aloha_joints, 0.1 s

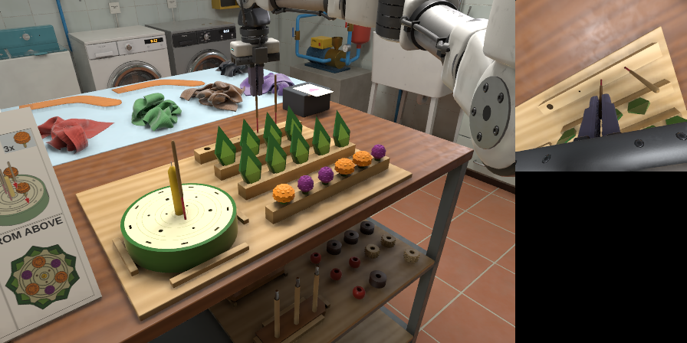R joints 41 97 -93 55 -83 92 -150, 891 -153 997, 0 0 -100, -27 -96 0, 5. Torso joints 678. Base. Camera 153 367 1273, 71 -50 -50, -59 -81 -3
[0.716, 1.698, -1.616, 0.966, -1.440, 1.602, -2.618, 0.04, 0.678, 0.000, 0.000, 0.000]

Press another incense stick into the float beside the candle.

[0.714, 1.713, -1.608, 0.959, -1.433, 1.618, -2.621, 0.00, 0.678, 0.000, 0.000, 0.000]
